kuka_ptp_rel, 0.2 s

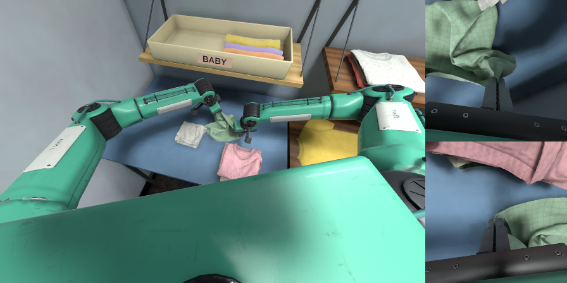R joints 71 51 -104 113 57 -65 75, 508 -244 34, 17 0 -99, 7 100 1, 2. L joints 70 7 -89 79 60 -60 -1, 639 -135 107, 28 -34 -90, 94 27 19, 2. Torso joints 673. Base. Camera 122 -14 687, 49 -9 -87, -18 -98 0

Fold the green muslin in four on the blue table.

R: PTP_REL {A1 1.69, A2 0.29, A3 0.00, A4 1.76, A5 -0.47, A6 -0.85, A7 -3.28}
R: GRIP(2.9)
L: PTP_REL {A1 0.40, A2 1.62, A3 0.50, A4 1.48, A5 -0.47, A6 -1.07, A7 7.33}
L: GRIP(3.1)
